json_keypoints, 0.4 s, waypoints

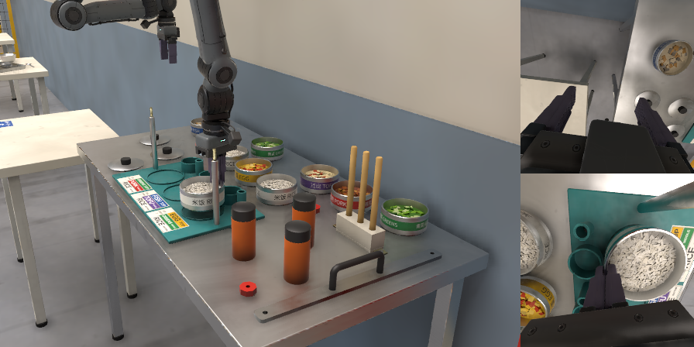R 111 -513 86, 0 0 -100, -95 -31 0, 5. L 257 296 259, 0 0 -100, 0 -100 0, 94. Base. Camera -343 -1613 583, 43 82 -38, 89 -46 0
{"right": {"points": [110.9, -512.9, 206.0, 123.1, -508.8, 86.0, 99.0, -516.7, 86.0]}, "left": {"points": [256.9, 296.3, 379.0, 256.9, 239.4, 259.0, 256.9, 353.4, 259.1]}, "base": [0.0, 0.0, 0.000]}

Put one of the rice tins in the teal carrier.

{"right": {"points": [110.9, -513.0, 204.7, 120.0, -510.2, 84.7, 101.0, -516.5, 84.8]}, "left": {"points": [257.1, 295.9, 379.0, 257.1, 238.9, 259.0, 257.1, 352.9, 259.0]}, "base": [0.0, -0.1, 0.000]}
